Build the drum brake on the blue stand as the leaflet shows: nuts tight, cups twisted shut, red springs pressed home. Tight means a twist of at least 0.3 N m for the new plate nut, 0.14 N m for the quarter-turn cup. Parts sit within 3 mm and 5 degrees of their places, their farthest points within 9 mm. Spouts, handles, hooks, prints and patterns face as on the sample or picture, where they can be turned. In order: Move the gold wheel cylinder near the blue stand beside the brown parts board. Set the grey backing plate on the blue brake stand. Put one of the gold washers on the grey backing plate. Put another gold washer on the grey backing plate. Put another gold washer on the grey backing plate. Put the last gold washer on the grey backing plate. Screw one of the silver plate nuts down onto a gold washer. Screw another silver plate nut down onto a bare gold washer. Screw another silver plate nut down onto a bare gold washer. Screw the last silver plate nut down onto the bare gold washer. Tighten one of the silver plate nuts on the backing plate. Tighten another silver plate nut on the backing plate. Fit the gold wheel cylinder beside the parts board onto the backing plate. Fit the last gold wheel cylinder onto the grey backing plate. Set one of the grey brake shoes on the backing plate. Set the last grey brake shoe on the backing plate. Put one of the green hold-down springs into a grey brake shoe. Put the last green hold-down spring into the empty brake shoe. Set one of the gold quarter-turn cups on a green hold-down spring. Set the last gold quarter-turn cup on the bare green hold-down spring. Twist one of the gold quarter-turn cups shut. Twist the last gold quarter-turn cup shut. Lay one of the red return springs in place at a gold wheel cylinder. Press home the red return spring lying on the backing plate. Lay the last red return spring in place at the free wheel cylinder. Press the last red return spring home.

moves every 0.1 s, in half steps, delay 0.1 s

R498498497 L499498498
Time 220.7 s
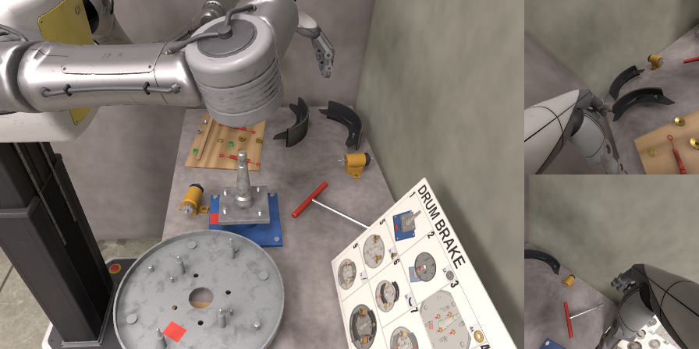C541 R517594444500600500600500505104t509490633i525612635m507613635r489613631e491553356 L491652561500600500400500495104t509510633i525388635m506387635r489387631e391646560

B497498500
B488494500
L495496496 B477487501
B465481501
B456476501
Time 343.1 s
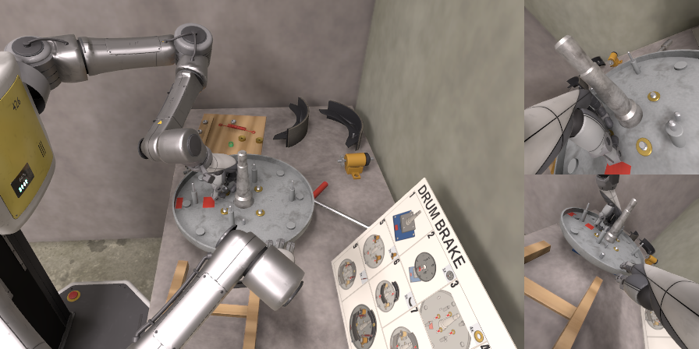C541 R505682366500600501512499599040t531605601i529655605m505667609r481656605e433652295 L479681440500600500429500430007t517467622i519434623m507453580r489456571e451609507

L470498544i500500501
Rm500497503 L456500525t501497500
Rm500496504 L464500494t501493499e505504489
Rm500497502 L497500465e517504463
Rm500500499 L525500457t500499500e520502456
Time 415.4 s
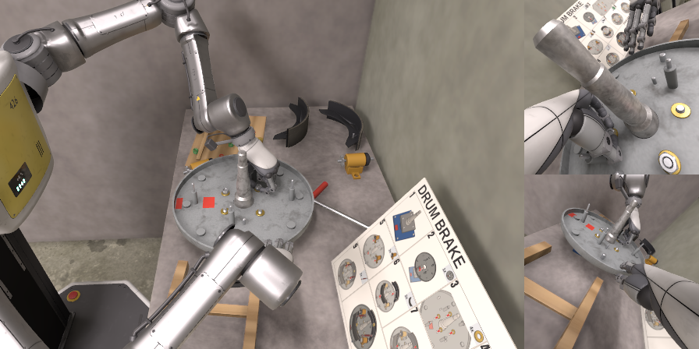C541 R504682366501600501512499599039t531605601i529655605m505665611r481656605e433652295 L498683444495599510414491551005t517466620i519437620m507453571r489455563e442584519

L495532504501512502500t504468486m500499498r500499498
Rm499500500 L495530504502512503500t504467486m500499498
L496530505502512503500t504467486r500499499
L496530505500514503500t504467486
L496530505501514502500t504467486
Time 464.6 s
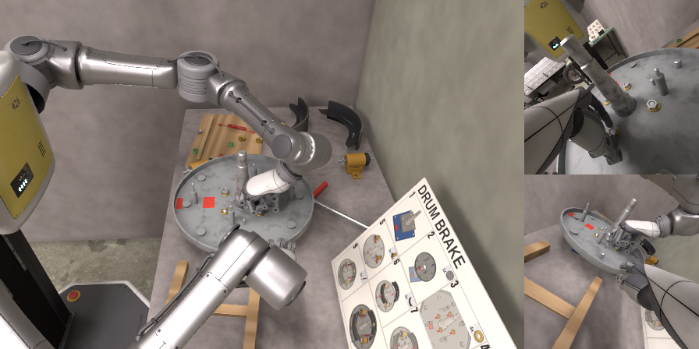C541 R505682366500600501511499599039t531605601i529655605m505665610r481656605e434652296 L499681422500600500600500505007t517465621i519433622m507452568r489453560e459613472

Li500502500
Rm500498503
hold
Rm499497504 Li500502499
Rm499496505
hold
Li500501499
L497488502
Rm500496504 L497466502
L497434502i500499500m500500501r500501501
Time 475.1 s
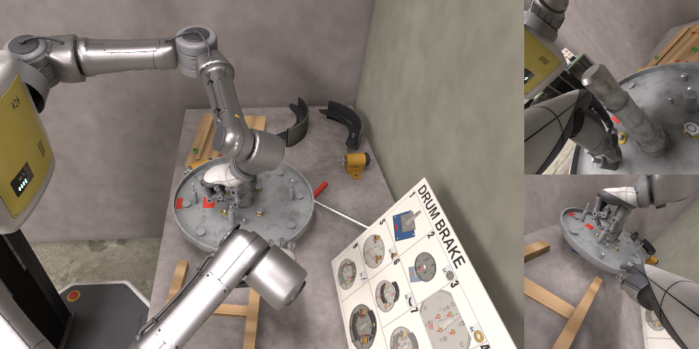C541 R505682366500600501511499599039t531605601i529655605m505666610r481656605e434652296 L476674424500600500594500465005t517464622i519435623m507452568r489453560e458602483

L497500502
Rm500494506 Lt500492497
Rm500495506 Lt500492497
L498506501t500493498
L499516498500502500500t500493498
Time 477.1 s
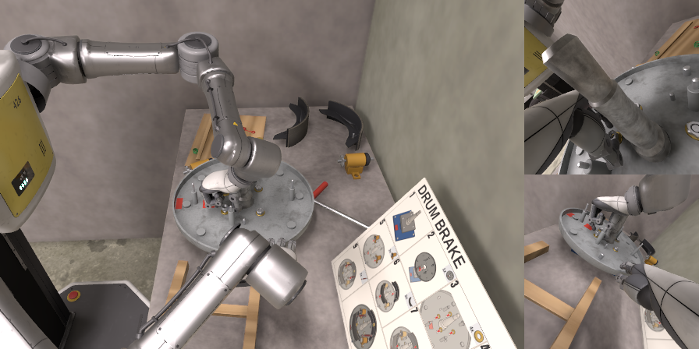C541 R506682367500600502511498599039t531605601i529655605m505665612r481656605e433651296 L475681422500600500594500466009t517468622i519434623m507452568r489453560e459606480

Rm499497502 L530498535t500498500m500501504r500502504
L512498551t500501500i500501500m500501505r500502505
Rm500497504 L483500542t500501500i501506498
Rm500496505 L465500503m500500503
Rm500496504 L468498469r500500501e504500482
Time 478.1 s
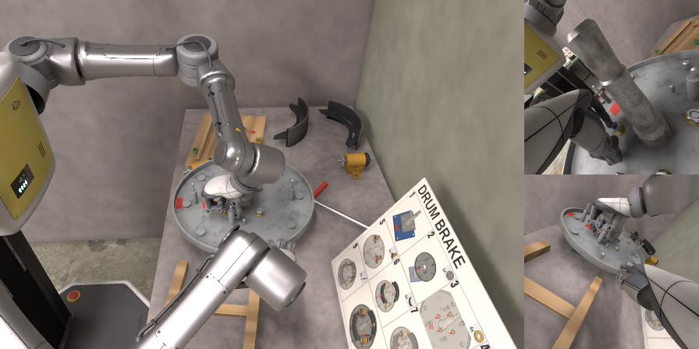C541 R505682366500600501511499599039t531605601i529655605m504665610r481656605e434652296 L477680422500600500594501465008t517466622i518429624m507453574r489455566e459606481

L483500542i501506498m500500502
L466500505m500500502
L468500469i500501500r500500501
L487498455
L509498459e508504450
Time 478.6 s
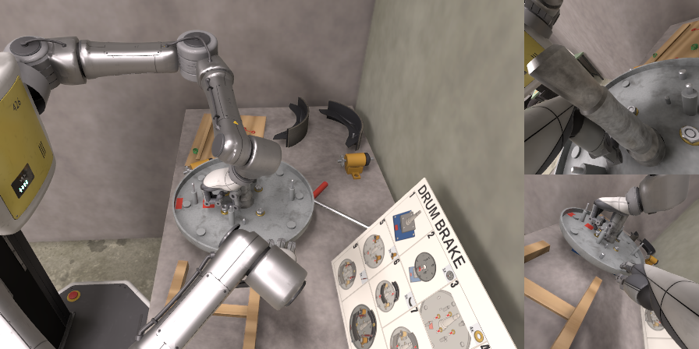C541 R506682367500600501511499599039t531605601i529655605m505665610r481656605e434652296 L474681424500600500594500466012t516471623i518433623m507453577r489456569e458606483

Rm499497504 L528498497t501495499
L530498535m500500501r500500501
Rm500497504 L509500550t500499500m500500502
L485500543t500501500
L465500506t500501500
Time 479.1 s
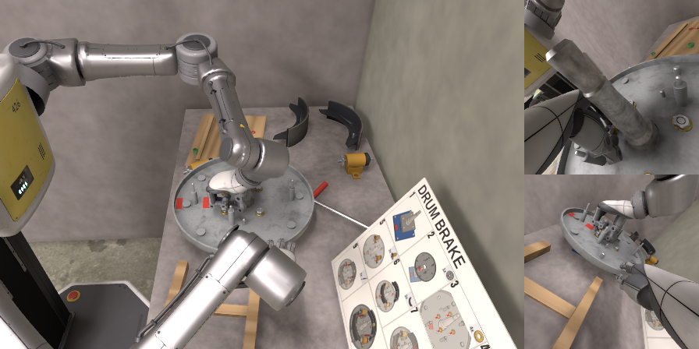C541 R505682366500600501511499599039t531605601i529655605m504666611r481656605e434653296 L478681427500600500594500466007t517465622i518432624m507453579r489456570e458606485

Rm500498502 L466498467
L487498455e506506461
L510500463t501494499e505504456
L529498499t501495499
L529500536t500499500r500500501
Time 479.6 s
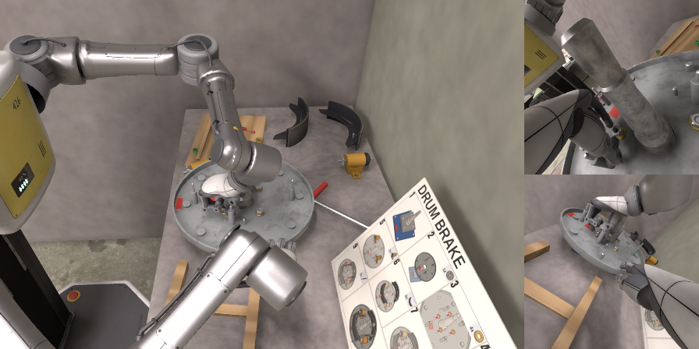C541 R505682366500600501511499599039t531605601i529655605m505666610r481656605e433651296 L476681421500600501594500465007t517466622i518433624m507453579r489456570e459606480

L509500550
L483500542
L465500503
L466498470e504500485
Rm500497504 L487498455e506502461
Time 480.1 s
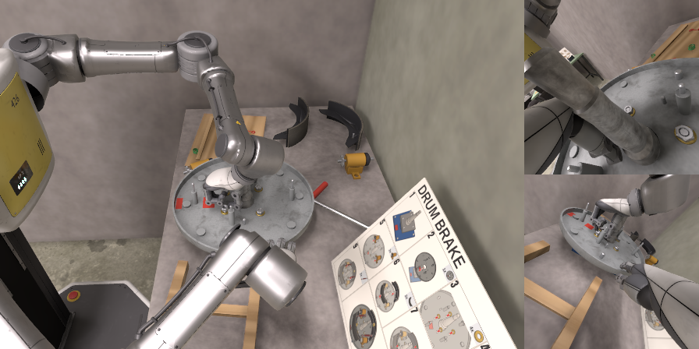C541 R505683366500600501511499599039t531605601i529655605m505666610r481656605e434652296 L475681427501600501594500465009t516469623i518433624m507453579r489456571e458606485

L511498460t501495499e508508453
Rm500496504 L529496496t501494499e502502479
Rm500496504 L529502536t500498500m500500501
Rm501496504 L509498550i500501500
L482502543t500501500i501507498
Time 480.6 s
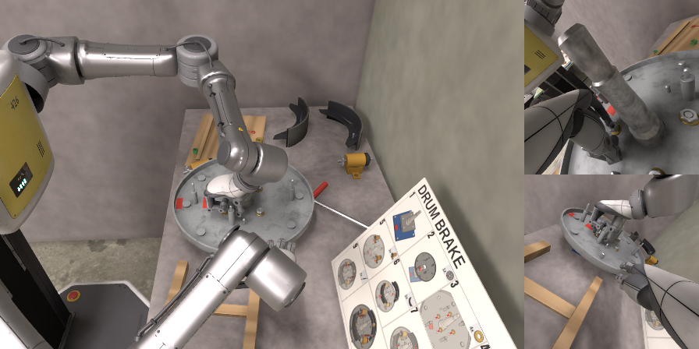C541 R505682366500600501511499599039t531605601i529655605m504665610r481656605e434651296 L479681424500600500594500466008t517465622i517428625m507453580r489456571e458606483

L466500505
L468498469
L487498455i500500499
L509498461t501495499i500499500e507506455
L528498497t501495499e504500478
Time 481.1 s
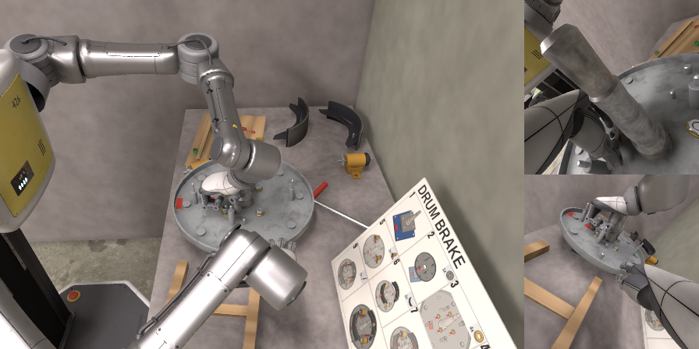C541 R506683366500600502511498599039t531605601i529655605m505666610r481656605e433652296 L475681422500600500594500465009t517468623i518433623m507453580r489456571e459607480

Rm500497503 L530498535t500498500e498498511
L509498550i500502500e495498534
L483500542t500501500e494496536
Rm500497504 L466500505i501504499
Rm500496504 L468500469i500501500
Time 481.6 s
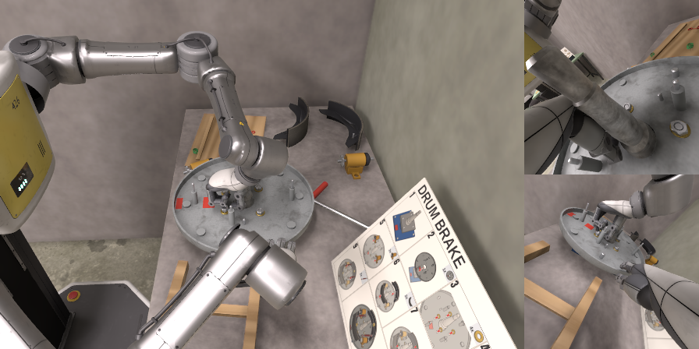C541 R505683367500600501511499599039t531605601i529655605m505665610r481656605e434652296 L476681428500600501594500465007t517466622i518432624m507453580r489456571e458605485

Rm500497504 L487496455
L509498461t501495499
L521498482t501495499
L515500497t500498500
Li500500499
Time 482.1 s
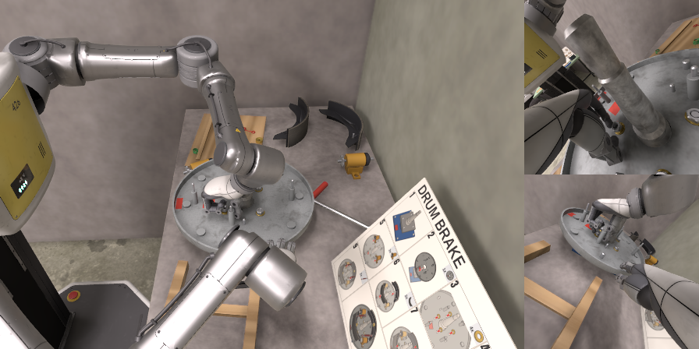C541 R505682366500600501511499599039t531605601i529655605m505666610r481656605e434652296 L477681420500600500594500465007t517466622i518432625m507453580r489456571e459607479

hold
Lt500501500i501502499
Li501503499
Rm500497503
L506498518i500504499
L515498541
L505498551i501505498
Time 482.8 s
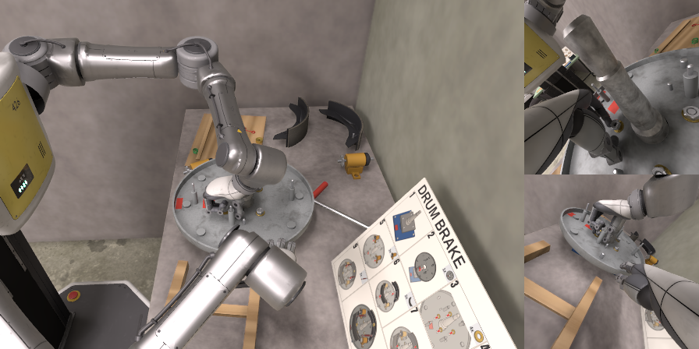C541 R505682366500600501511499599039t531605601i529655605m504666610r481656605e434652296 L478681423500600500594500465010t517466622i517427625m507453580r489456571e458607481

L483498542i501509497e494492536
L466498505e498492511
L466498470i500499500
L487500455t500499500
L510500463t501494499i500498501
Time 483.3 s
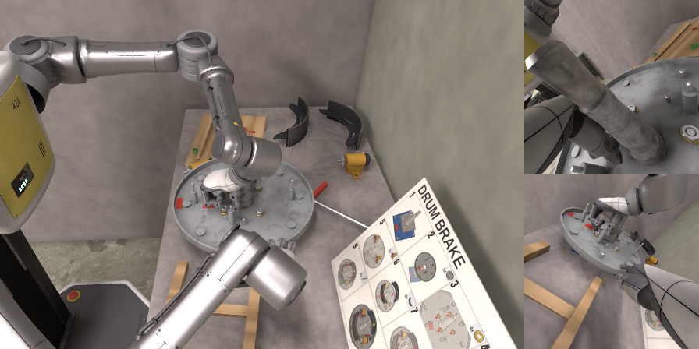C541 R506682367500600501511499599039t531605601i529655605m505666610r481656605e434652296 L474681424500600500594500466012t516472623i519434623m507453580r489456571e458606482

L529498499
L529498536t500499500
L509500550
L483500542i501506498e494494536
L466500505e498494511
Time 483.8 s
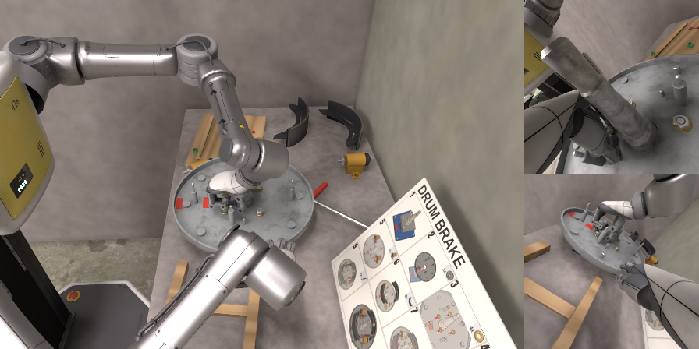C541 R505682367500600501511499599039t531605601i529655605m504666610r481656605e434652296 L478681427500600500594500465007t517466622i518432624m507453580r489456571e458606485

L466498470
L487498455
L511500460
L528498497t501495498
L529498536
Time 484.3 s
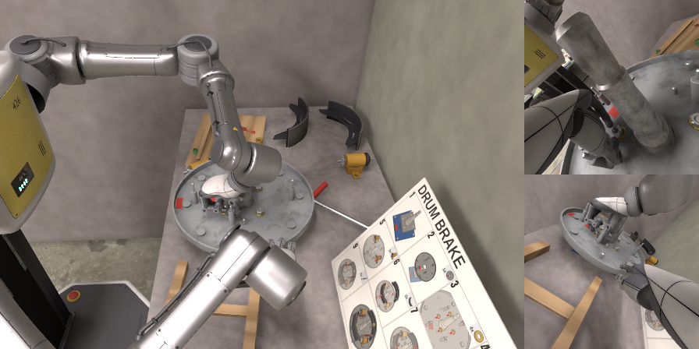C541 R505682366500600501511499599039t531605601i529655605m504666610r481656605e434652296 L476681420500600501594500465008t517467623i518433624m507453580r489456571e459607480

Rm500496504 L509500550t500499500
L483500542e494494536
L466500505t500501500e498494511
Rm500496504 L466500470
Rm500496505 L487500455
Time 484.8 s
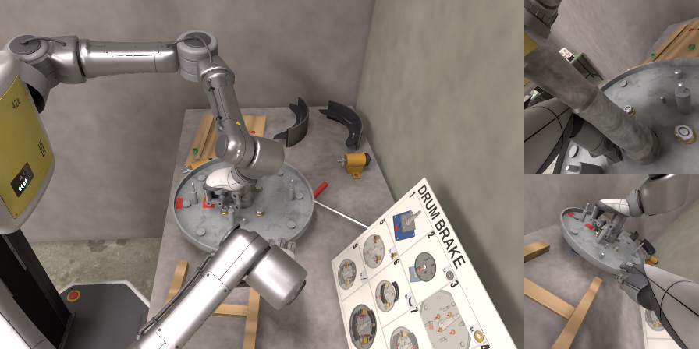C541 R505682367500600501511499599039t531605601i529655605m505665610r481656605e434652296 L475681426501600501594500466011t516471623i518433624m507453580r489456571e458606484

L509498461t501495499
Rm500496505 L528498497t501495499
Rm500496504 L530500535t500498500
L509500550
L483502542t500500501
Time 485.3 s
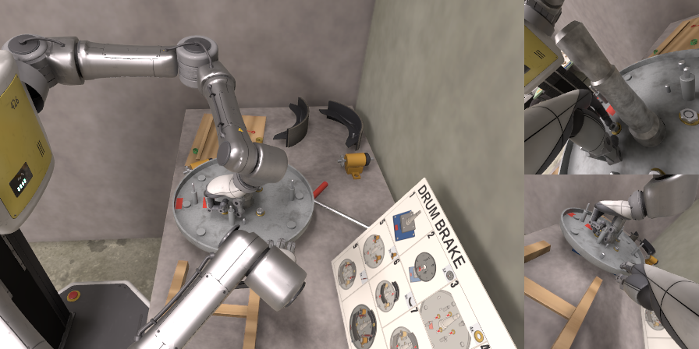C541 R505682366500600501511499599039t531605601i529655605m504665610r481656605e434652296 L479681424500600500594500466009t517465622i517428625m507453580r489456571e458607483

L466500505e498494514
Rm501497504 L466498470e502496486
L487498455
L509500461t501496499
L528500497t501495498
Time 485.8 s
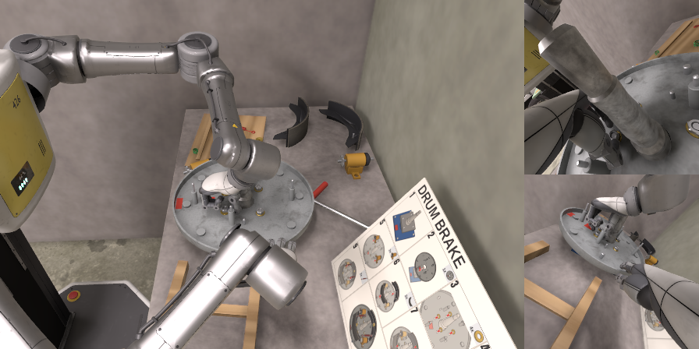C541 R505682366500600502511498599039t531605601i529655605m505666610r481656605e433651296 L475682421500600501594500465008t517467623i518433624m507453580r489456571e459607480

Rm500497504 L530498535t500499499
L509500550i500502500
Rm500496505 L483502542
Rm500493507 L466500505i501503499e498496514
Rm500497503 L466498470e503498483
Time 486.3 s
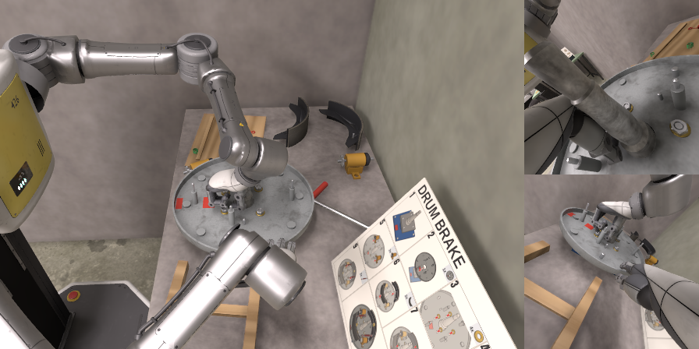C541 R505682366500600502511498599039t531605601i529655605m505665611r481656605e433652296 L475682427500600501594500465007t517466622i518432624m507453580r489456571e458606486

Rm500494506 L487498455e506504464
Rm500498502 L509498461i499500500e508508453
L528500497t501495499
L530498535
Rm500497503 L509500550t500500501
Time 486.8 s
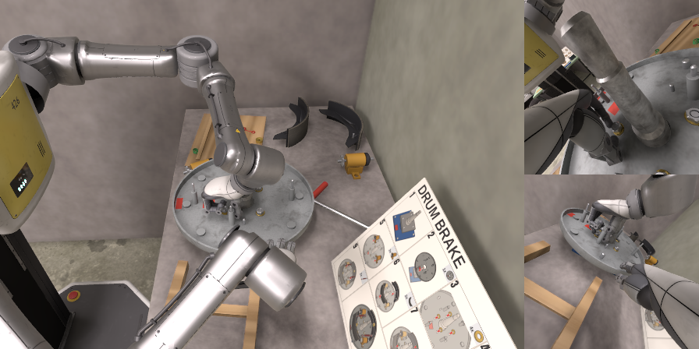C541 R505683366500600501511499599040t531605601i529655605m504666610r481656605e434652296 L478681423500600500594501465009t517465622i517427625m507453580r489456571e458607481

L483500542i501506498
L466500505t500501500i501503499
Rm500497503 L466500470i500501500
L487500455e506504464
L509498459t501495499e508504450
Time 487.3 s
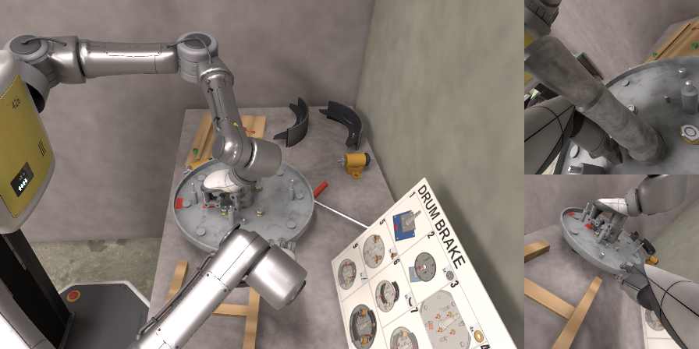C541 R506682367500600501511499599039t531605601i529655605m505666610r481656605e434652296 L474682424500600500594500466012t516471623i518433624m507453580r489456571e458606483

Rm499497503 L526498496
Rm500496504 L530498535
L509502550t500500501
Rm500495505 L485502543i501506498
Rm500495505 L466500505
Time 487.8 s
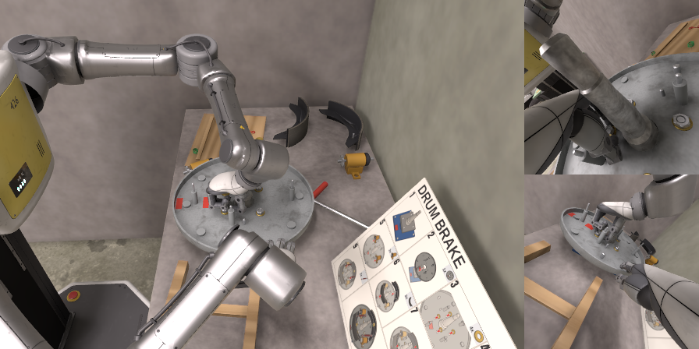C541 R505682367500600501511499599039t531605601i529655605m505665610r481656605e434652296 L477682427500600500594500465007t517466623i518432624m507453580r489456571e458607485

Rm500495505 L466498470e502500486
L487498455t500500499e506502464
Rm500495505 L506498454e508506450
Rm499496505 L521498485t501496500
L528498532t500498500
